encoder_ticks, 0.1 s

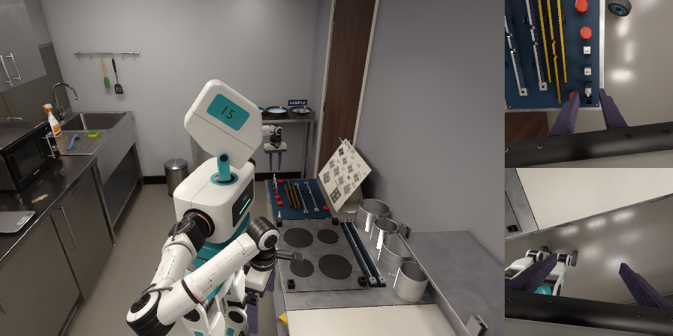R joints 113 74 -81 120 -67 113 -128, 329 -330 311, 0 0 -100, 0 -100 0, 128. L joints 79 127 -91 74 -82 83 -113, 43 755 138, 0 1 -100, -86 -50 0, 40. Torso joints 400. Base. Camera 506 -867 1046, -31 82 -47, 94 35 -1
3339,2888,1124,3416,1284,3333,588,128,2951,3492,1016,2889,1118,2990,759,40,400,0,0,2048

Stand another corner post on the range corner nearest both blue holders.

3339,2888,1124,3416,1284,3333,588,128,2967,3468,984,2835,1121,2973,664,40,400,0,0,2048
